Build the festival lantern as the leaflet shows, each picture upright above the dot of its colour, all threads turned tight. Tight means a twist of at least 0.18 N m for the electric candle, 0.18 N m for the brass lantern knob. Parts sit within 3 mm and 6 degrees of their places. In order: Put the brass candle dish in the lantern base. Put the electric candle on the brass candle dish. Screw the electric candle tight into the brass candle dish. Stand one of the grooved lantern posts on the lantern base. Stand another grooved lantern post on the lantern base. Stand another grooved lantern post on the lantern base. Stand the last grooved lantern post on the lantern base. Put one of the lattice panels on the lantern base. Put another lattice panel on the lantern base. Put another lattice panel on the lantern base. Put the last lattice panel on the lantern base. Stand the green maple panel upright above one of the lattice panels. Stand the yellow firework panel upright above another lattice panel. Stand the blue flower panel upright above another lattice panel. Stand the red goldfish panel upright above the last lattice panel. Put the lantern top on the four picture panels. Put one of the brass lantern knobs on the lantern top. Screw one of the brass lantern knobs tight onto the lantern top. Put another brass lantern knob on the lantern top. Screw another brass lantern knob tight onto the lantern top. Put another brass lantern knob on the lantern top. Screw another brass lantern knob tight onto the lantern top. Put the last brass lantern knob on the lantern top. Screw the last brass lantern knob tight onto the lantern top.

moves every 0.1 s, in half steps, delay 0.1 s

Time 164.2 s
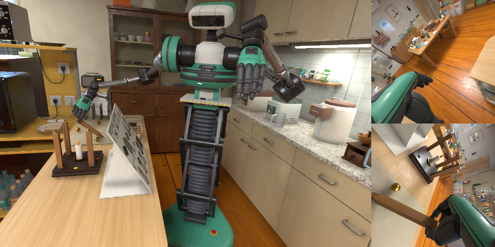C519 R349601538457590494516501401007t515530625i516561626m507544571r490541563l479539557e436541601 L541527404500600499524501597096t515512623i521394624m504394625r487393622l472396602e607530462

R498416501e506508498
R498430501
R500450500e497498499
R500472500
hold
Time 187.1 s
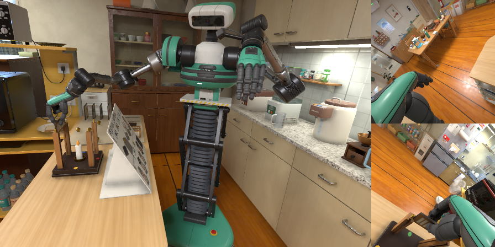C519 R368579456492600499403492477000t515539624i524554626m507554625r490542556l478542551e415542546 L541528404500600499524501597096t515512623i521394624m504394625r487393622l472396602e607530462

R500558500501500497500e506510498
R500560500501500497500
R498558501501500497500
R501558502501500497500
R500556500501500497500
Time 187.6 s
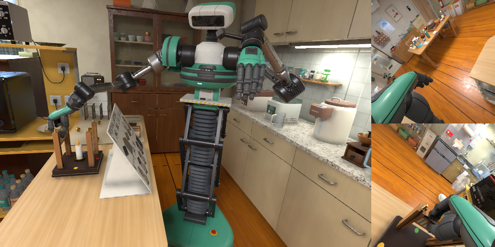C519 R368595456495600500403495477000t515539624i524554626m507554625r490542556l478542551e418546545 L541528404500600499524501597096t515512623i521394624m504394625r487393622l472396602e607530462

R500558500
R500556500501500497500
R501556502
R500550500499500498500
R500540500499498498500
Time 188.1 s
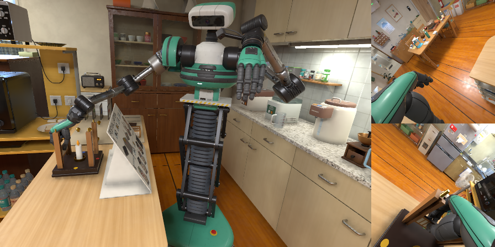C519 R368609456498600501403498477000t515539624i524554626m507554625r490542556l478542551e421550542 L541528404500600499524501597096t515512623i521394624m504394625r487393622l472396602e607530462

R500528500
R500514500500500500500
hold
hold
Rt502510497i499495498m499496498r500501500
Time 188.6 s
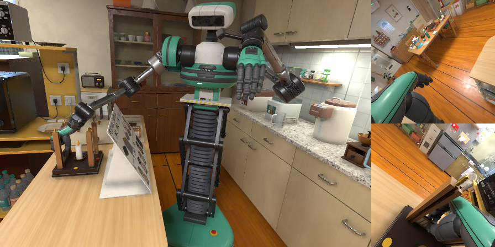C519 R368616456499600500403499477000t515539624i524554625m507554625r490542556l478542551e423552541 L541528404500600499524501597096t515512623i521394624m504394625r487393622l472396602e607530462

Rt501503499i500498499m500499499r500501500
Rt500499500i500501500m500501500r500499500
Rt500499500i500501500m500501500r500499500
Rt500498500i500502500m500502500
Rt500498500i500503500m500503500
Rt500495500i500506500m500506500r500500501l500499501
Rt500494500i500507500m500506500r500498503
Rr500499506l500499504
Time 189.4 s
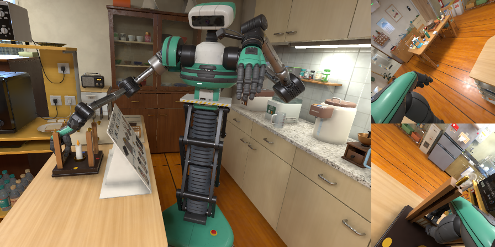C519 R368616456499600500403499477013t515533625i524561625m507561625r490541557l478541551e423552541 L541528404500600499524501597096t515512623i521394624m504394625r487393622l472396602e607530462

hold
Rr500500503l501499506
Rm499501500r500500502
Rr500500502l501499504
Rr500500502l500500502
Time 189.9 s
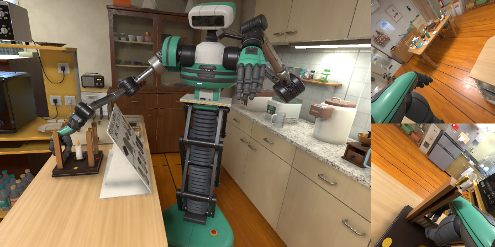C519 R368616456499600500403499477018t515530625i524564625m506563625r490541563l479539558e423552541 L541528404500600499524501597096t515512623i521394624m504394625r487393622l472396602e607530462

Rr500500502l500500501
Rr500500502
hold
R500494500
R500470500
R500438500
R500408500
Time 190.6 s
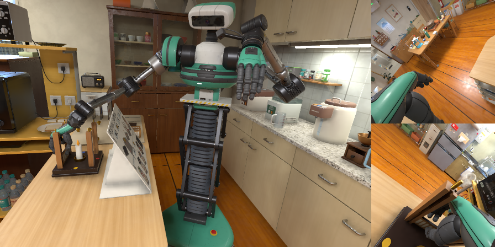C519 R368612456498600500403499477018t515530625i524564625m506564625r490541566l479539559e422551541 L541528403500600499524501597096t515512623i521394624m504394625r487393622l472396602e607530462

R501392504t500499500m500501500e470464520
R502388518499494498500
R507396536499486498500
R509422554502478499500
R512448564502476499500e468426589
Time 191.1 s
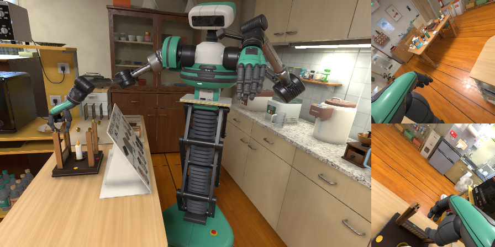C519 R369586461498600499404498471020t515529625i524564625m506565625r490541566l479539559e415542550 L541528403500600500524500597096t515512623i521394624m504394625r487393622l472396602e607530462

R517466565501474497500e481438590
R523470567501472497500e507482587
R523476571501470497500e532528584
R519474579501468497500
R521472589502464499500
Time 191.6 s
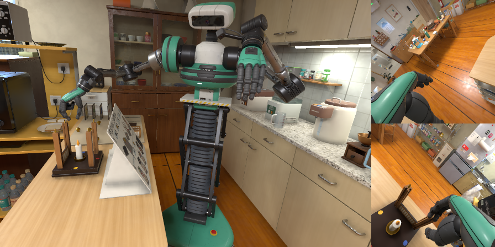C519 R375577479499600500416499445020t515529625i524564625m506565625r490541566l479539559e416537576 L542528403500600500524500597096t515512623i521394624m504394625r487393622l472396602e607530462

R527472598502462499500
R531478600500460500500
R536488596500460500500
R541496593502460499500
R546504590502460499500
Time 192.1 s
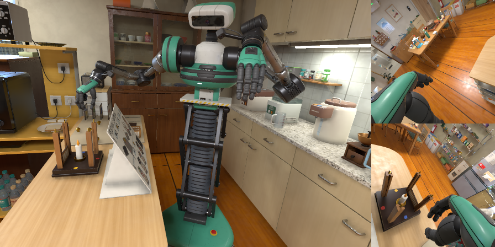C519 R383572501499600500437499422020t515529625i524564625m506565625r490541566l479539559e431544594 L541527404500600499524501597096t515512623i521394624m504394625r487393622l472396602e607530462

R551514586502458499500e585520551
R556524583502458499500e594534536
R561534580501460497500e599538523
R564542578501460497500e602530519
R567550575500458500500e603524513
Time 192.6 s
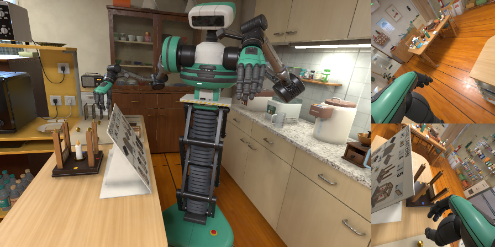C519 R396577522499600500468500405020t515529625i524564625m506565625r490541566l479539559e453550605 L541527404500600499524501597096t515512623i521394624m504394625r487393622l472396602e607530462

R572558572502458499500e598510517
R575562573501460497500
R574562571501460497500
R574564571500460500500
R571566566500462500500
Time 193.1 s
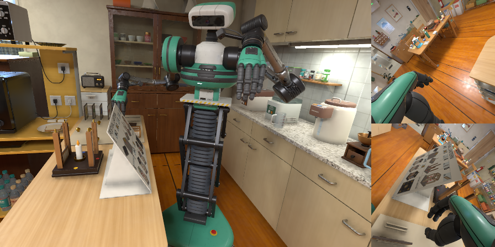C519 R416594542498600501508501400020t515529625i524564625m506565625r490541566l479539559e481550611 L541528404500600499524501597096t515512623i521394624m504394625r487393622l472396602e607530462

R561574558501468497500e548474514
R545576542501476497500e526482509
R524568522e510496501
R506550506
R500524500
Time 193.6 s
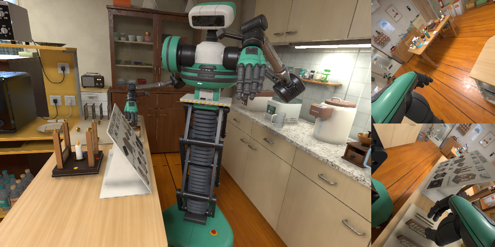C519 R425610551499600500525501403020t515529625i524564625m506565625r490541566l479539559e488546613 L542528404500600499524501597096t515512623i521394624m504394625r487393622l472396602e607530462

R499506498
hold
hold
R502522499
R503544498
R503550498499498498500
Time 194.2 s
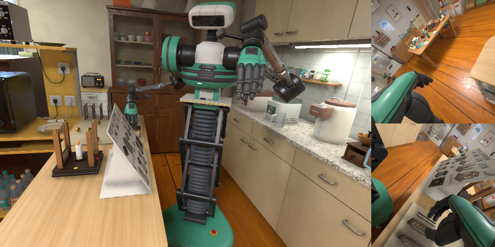C519 R425613551499600500524501403020t515529625i524564625m506565625r490541566l479539559e488548612 L542528404500600499524501597096t515512623i521394624m504394625r487393622l472396602e607530462

R500540500
R500524500500500500500
hold
hold
hold
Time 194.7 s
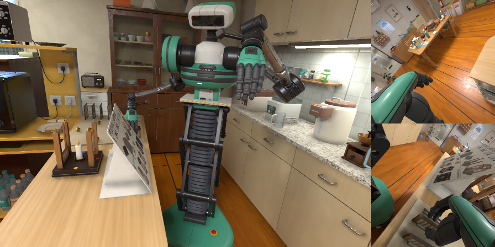C519 R425622551499600500525500403020t515529625i524564625m506565625r490541566l479539559e487550610 L541528404500600499524501597096t515512623i521394624m504394625r487393622l472396602e607530462

R499500503500502500500
R497500507500504500500t500504500i499497500m500497500e497490509
Rt500506500i499495500m500495500e495488511
Rt500506500i500494500
Rt500506500i500494500m500495500
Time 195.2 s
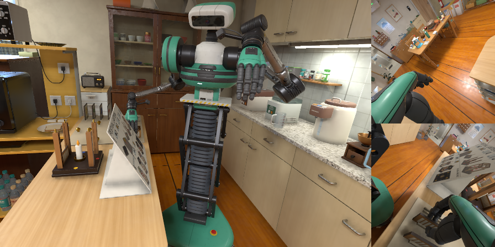C519 R425622551499600500523500403012t515533625i523560626m506561625r490541566l479539559e487549611 L541528404500600499524501597096t515512623i521394624m504394625r487393622l472396602e607530462

Rt500505500i500494500m500495500
Rt500505500i500494500m500495500
Rt500506500i500494500m500495500
Rt500501499i500499499m500495500
Rt500506498i499496498m500499499
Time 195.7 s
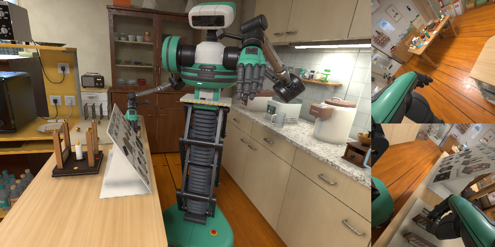C519 R425622551499600500523500403002t515538626i525554627m506555626r490541566l479539559e487549611 L541528404500600499524501597096t515512623i521394624m504394625r487393622l472396602e607530462

Rt501512496i498494498m500498498r500500498l500500499
Rt501517495i498492498m500496497r500500497l501500497
Rt501516494i498491497m500494497
R500494500t501515495r500500497l501501497
R500470500r500500497
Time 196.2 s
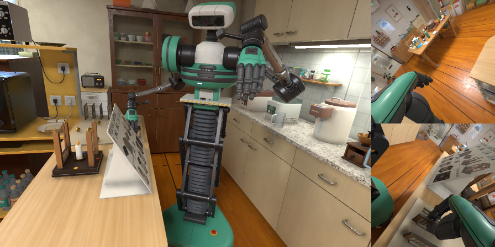C519 R425621551499600500523500403000t515539625i525554626m507555625r490540563l479540556e487549611 L541528404500600499524501597096t515512623i521394624m504394625r487393622l472396602e607530462

R498446501l500500498
R500438500r500500497l500500498
R500448500
R500470500r500501497l500501498
R500488500500500500500
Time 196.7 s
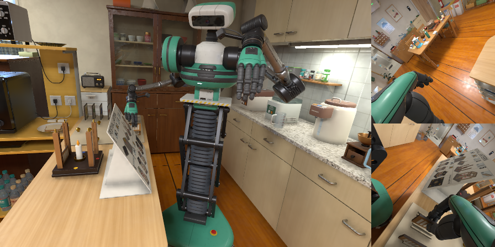C519 R425610551499600500523501403000t515539625i525553626m507555625r491540559l479540554e488545614 L542528404500600499524501597096t515512623i521394624m504394625r487393622l472396602e607530462

hold
Rt502515495r499501498l500501498
hold
Re512522482
Re524544464
R501500497e529552454
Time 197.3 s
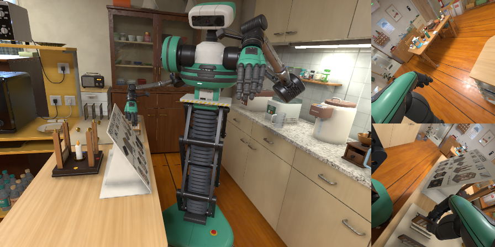C519 R425609551499600500523500403000t515539625i525553626m507555625r490542556l478542551e490548611 L541527404500600499524501597096t515512623i521394624m504394625r487393622l472396602e607530462

Re525550452
R502500499e517534464
Re508516483
hold
hold
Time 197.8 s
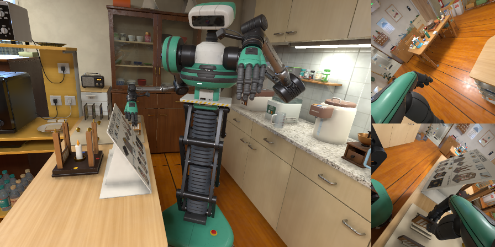C519 R425609551499600500523501403000t515539625i525553626m507555625r490542556l478542551e494556604 L541528403500600499524501597096t515512623i521394624m504394625r487393622l472396602e607530462

hold
R499496498
R489476491500498500500t503515495r500501500e474484522
R474454479500494500500e452490522
R454438463500488500500e423504508
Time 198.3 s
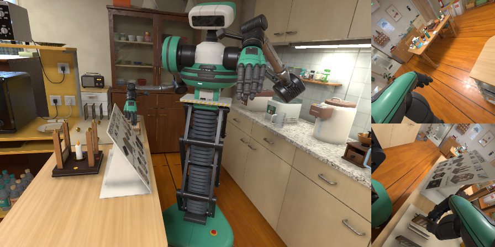C519 R424606550499600501524501403000t515539625i525553626m507555625r490542556l478542551e492555605 L542528403500600499524501597096t515512623i521394624m504394625r487393622l472396602e607530462

R437432448499486498500
R428430442499484498500
R427432441499484498500
R428430442498484501500
R429430441498484501500
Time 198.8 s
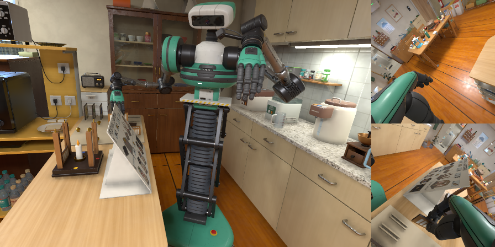C519 R408589537500600500537500407000t516539625i525553626m507555625r490543556l478542551e467556604 L541528404500600499524501597096t515512623i521394624m504394625r487393622l472396602e607530462

R431430443500484500500
R431432440500484500500
R434434434500486500500
R438438426498490501500
R447444417498494501500
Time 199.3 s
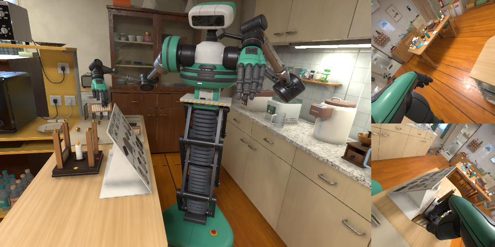C519 R389570519500600500549500413000t516539625i525553626m507555625r490543556l478542551e433549590 L541528404500600499524501597096t515512623i521394624m504394625r487393622l472396602e607530462

R456450409
R468462399500504500500e434454445
R480472391500510500500e445454450
R495484388498516501500e457460454
R505494386498520501500e466464456
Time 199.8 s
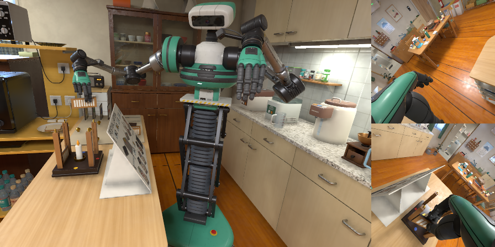C519 R382561496501600501547500412000t516539625i525553626m507555625r490543556l478542551e418539579 L541528404500600499524501597096t515512623i521394624m504394625r487393622l472396602e607530462

R515504386498522501500e471464460
R521510387498524501500e473462460
R524510395496522501500e474456462
R524510402496520501500e476448461
R522512411496520501500e482458459
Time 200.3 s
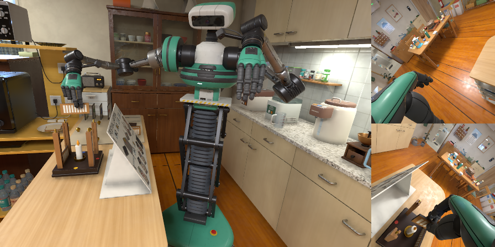C519 R386562468500600501529500404000t516539625i525553626m507555625r490543556l478542551e409527567 L541528403500600499524501597096t515512623i521394624m504394625r487393622l472396602e607530462

R519512417496520501500e493500447
R520512419497518499500e505538439
R520522433497512499500
R515534461498506501500t504515495
R509534484
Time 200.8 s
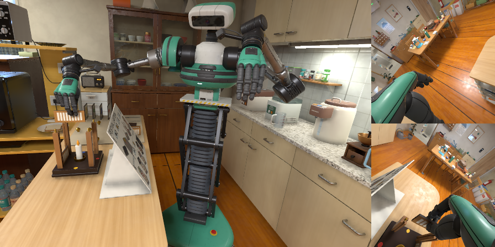C519 R389566451500600500515500401000t516539625i525553626m507555625r490543556l478542551e408527554 L541528403500600499524501597096t515512623i521394624m504394625r487393622l472396602e607530462

R507518496
hold
hold
R502500499
hold
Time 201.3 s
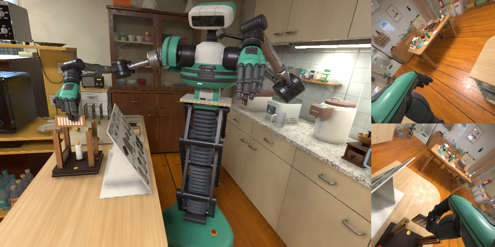C519 R390570449500600499514499401000t516539625i525553626m507555625r490543556l478542551e409529552 L541527404500600499524501597096t515512623i521394624m504394625r487393622l472396602e607530462

hold
R502500499
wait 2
R501500502
R501508504499498498500
R502514506499496498500
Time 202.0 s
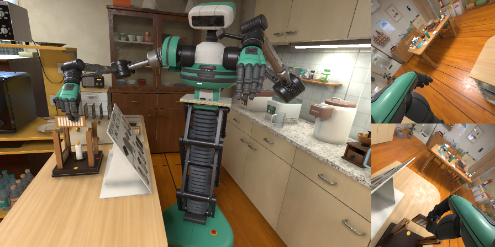C519 R390570449500600499515499401000t516539625i525553626m507555625r490543556l478542551e409529552 L541528404500600499524501597096t515512623i521394624m504394625r487393622l472396602e607530462

R502520506
R499520503
R501520502
R500518500
R500518500
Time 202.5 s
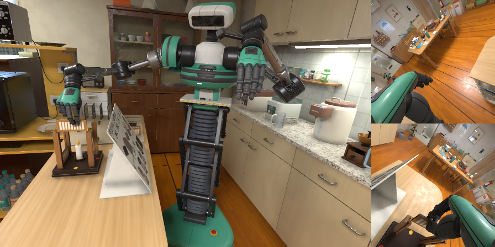C519 R390575450501600499516499401000t516539625i525553626m507555625r490543556l478542551e409531553 L541528404500600499524501597096t515512623i521394624m504394625r487393622l472396602e607530462

R500516500
R501510502
R500504500
hold
hold
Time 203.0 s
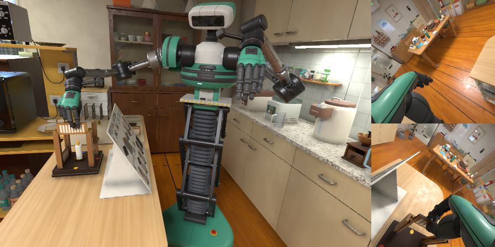C519 R390578450501600499516499401000t516539625i525553626m507555625r490543556l478542551e410532553 L541528404500600499524501597096t515512623i521394624m504394625r487393622l472396602e607530462

hold
hold
R501498502
hold
hold
R500498500
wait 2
R500522500500498500500
R500544500
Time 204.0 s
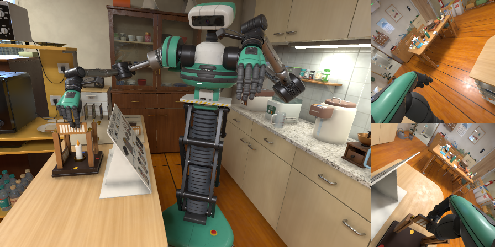C519 R390578450501600499516499401000t516539625i525553626m507555625r490543556l478542551e410532553 L541528404500600499524501597096t515512623i521394624m504394625r487393622l472396602e607530462

R501558502501496502500
R498558501
R500560500501498502500
R500558500501498502500
R500558500501496502500
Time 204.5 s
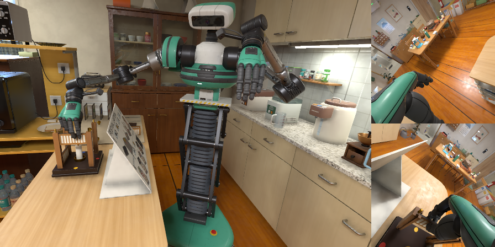C519 R390593450500600500519500402000t516539625i525553626m507555625r490543556l478542551e413539551 L541528404500600499524501597096t515512623i521394624m504394625r487393622l472396602e607530462

R501558502
R501558502500496500500
R500558500
R500556500501498502500
R500552500501498502500
